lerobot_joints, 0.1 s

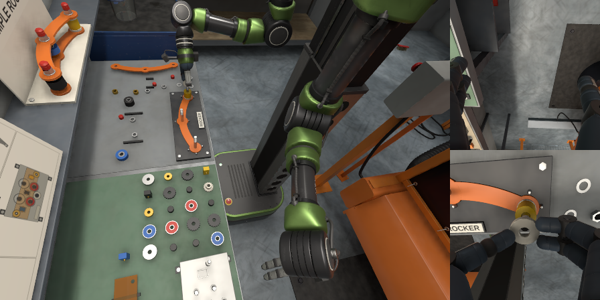R joints 7 -15 114 44 -103 90, 359 -174 93, -1 5 -100, 3 -100 -5, 22, tips 0 -19 129, 12 19 131, -12 20 131. L joints 64 -8 109 -40 -108 -77, 161 540 96, 3 8 -100, -100 7 -2, 126, tips 0 75 145, 12 -74 147, -12 -74 147. Torso joints 790. Base. Camera 417 519 702, -21 -49 -84, -97 20 12
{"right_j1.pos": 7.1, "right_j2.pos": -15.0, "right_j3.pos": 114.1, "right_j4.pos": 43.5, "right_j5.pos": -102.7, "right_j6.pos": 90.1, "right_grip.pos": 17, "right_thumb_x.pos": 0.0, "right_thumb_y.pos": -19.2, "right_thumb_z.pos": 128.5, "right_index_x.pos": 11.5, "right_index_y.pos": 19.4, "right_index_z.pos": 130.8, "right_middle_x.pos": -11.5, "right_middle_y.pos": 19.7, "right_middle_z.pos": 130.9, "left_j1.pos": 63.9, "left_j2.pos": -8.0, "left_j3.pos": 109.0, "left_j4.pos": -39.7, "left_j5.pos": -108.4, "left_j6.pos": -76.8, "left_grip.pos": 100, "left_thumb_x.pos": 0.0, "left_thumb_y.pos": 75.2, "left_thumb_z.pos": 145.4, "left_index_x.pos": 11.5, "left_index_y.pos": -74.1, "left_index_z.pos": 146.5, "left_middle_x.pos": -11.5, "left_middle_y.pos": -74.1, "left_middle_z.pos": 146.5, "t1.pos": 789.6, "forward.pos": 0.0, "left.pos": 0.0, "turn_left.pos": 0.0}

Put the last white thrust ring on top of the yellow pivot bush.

{"right_j1.pos": 7.2, "right_j2.pos": -16.0, "right_j3.pos": 114.3, "right_j4.pos": 43.5, "right_j5.pos": -101.2, "right_j6.pos": 88.4, "right_grip.pos": 6, "right_thumb_x.pos": 0.0, "right_thumb_y.pos": -13.9, "right_thumb_z.pos": 125.9, "right_index_x.pos": 11.5, "right_index_y.pos": 15.7, "right_index_z.pos": 129.2, "right_middle_x.pos": -11.5, "right_middle_y.pos": 15.0, "right_middle_z.pos": 129.1, "left_j1.pos": 64.0, "left_j2.pos": -8.0, "left_j3.pos": 109.0, "left_j4.pos": -39.7, "left_j5.pos": -108.4, "left_j6.pos": -76.8, "left_grip.pos": 100, "left_thumb_x.pos": 0.0, "left_thumb_y.pos": 75.2, "left_thumb_z.pos": 145.4, "left_index_x.pos": 11.5, "left_index_y.pos": -74.1, "left_index_z.pos": 146.5, "left_middle_x.pos": -11.5, "left_middle_y.pos": -74.1, "left_middle_z.pos": 146.5, "t1.pos": 789.6, "forward.pos": -0.1, "left.pos": 0.0, "turn_left.pos": 0.0}
